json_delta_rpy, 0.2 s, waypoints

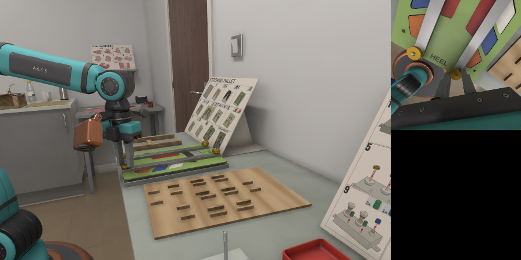R 370 -286 51, 0 0 -100, 44 -90 0, 26. Camera 112 -980 310, 58 78 -24, 79 -61 -4

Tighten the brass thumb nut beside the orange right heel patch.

{"arm": {"position": {"x": -0.4, "y": 0.3, "z": 0.0}, "rotation": {"roll": 0.0, "pitch": 0.1, "yaw": -0.5}, "grip": 0.37}}
